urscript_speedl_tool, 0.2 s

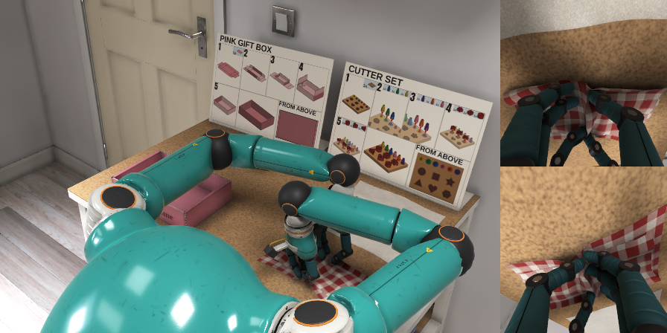R 126 881 960, 14 98 14, -44 -6 90, 0, tips 0 -7 141, 12 7 143, -12 8 144. L 192 879 1020, -4 100 -1, 63 1 -78, 16, tips 0 15 146, 12 -21 146, -12 -14 147. Base. Camera 897, 0 53 85, 100 0 0

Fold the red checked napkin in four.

speedl(in_tool([0.000, 0.000, 0.000, 0.00, 0.00, 0.00]), a=5) # right
rq_move(255) # right
set_thumb([0.000, 0.032, -0.015]) # right
set_index([0.000, -0.029, -0.010]) # right
set_middle([0.000, -0.029, -0.013]) # right
speedl(in_tool([0.000, 0.001, -0.002, 0.00, 0.00, 0.00]), a=5) # left
rq_move(236) # left
set_thumb([0.000, -0.013, 0.001]) # left
set_index([0.000, -0.014, 0.000]) # left
set_middle([0.000, 0.014, 0.000]) # left
set_base([0.000, 0.000, 0.00])
